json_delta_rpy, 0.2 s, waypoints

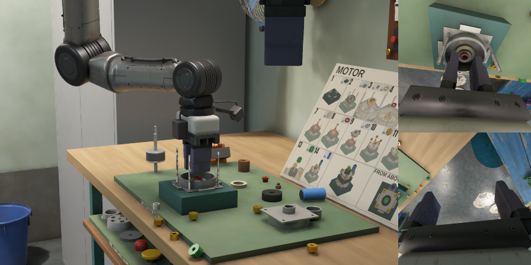R 419 -300 361, 0 0 -100, 0 -100 0, 94. L 271 196 92, 0 -1 -100, 51 -86 0, 22. Base. Camera 400 -1014 418, -10 97 -21, 99 10 0

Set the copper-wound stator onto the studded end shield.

{"right": {"position": {"x": 0.2, "y": 0.3, "z": -0.1}}, "left": {"position": {"x": 0.6, "y": 4.3, "z": 38.0}, "rotation": {"roll": -1.0, "pitch": 0.4, "yaw": 4.0}, "grip": 0.66}}
